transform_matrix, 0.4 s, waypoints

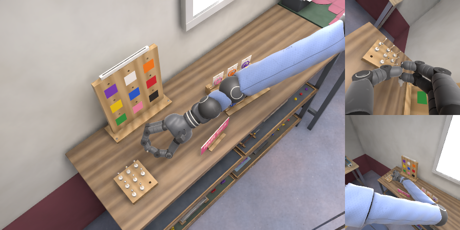R 736 5 137, 46 75 -47, 72 -1 69, 0, tips 0 -12 159, 15 9 160, -15 8 160. Base. Camera 340 299 1069, 37 -41 -83, -79 -61 -5
matrix: -0.517 0.721 0.461 0.736 0.659 -0.009 0.752 0.005 0.547 0.692 -0.471 0.137; gripper: 0.000; thumb: 0.000 -0.012 0.159; index: 0.015 0.009 0.160; middle: -0.015 0.008 0.160
base: 0.000 0.000 0.000

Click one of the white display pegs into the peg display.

matrix: -0.823 0.524 0.218 0.794 0.536 0.591 0.603 -0.021 0.187 0.613 -0.768 0.128; thumb: 0.000 0.000 0.151; index: 0.015 -0.001 0.155; middle: -0.015 0.000 0.155
